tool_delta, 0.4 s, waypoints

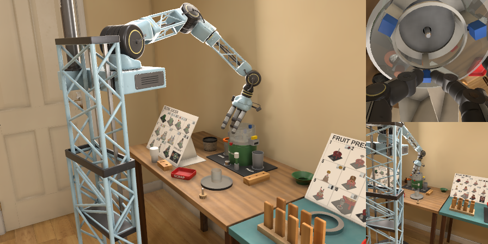R 257 499 1769, -36 93 5, -41 -11 -91, 7, tips 0 -17 175, 30 95 176, 0 14 178, -30 95 176. Camera 707, -1 25 97, 100 5 0

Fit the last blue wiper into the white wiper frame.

R502499505499500500493t500517492i500500500m500472486r500501500
